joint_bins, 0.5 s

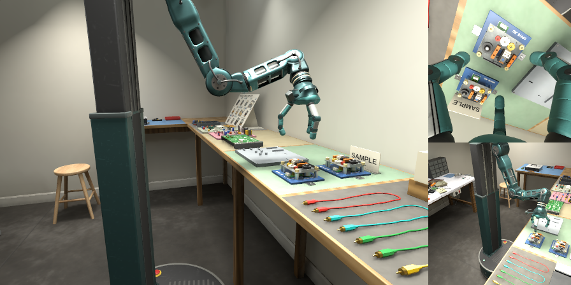R joints 1 18 93 -39 -99 -113, 490 -76 141, 0 0 -100, -19 98 0, 100, tips 0 -59 153, 51 29 152, -50 29 152. Torso joints 819. Base. Camera 154 -867 277, 5 98 -20, 100 -6 -2

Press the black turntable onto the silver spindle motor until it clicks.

done
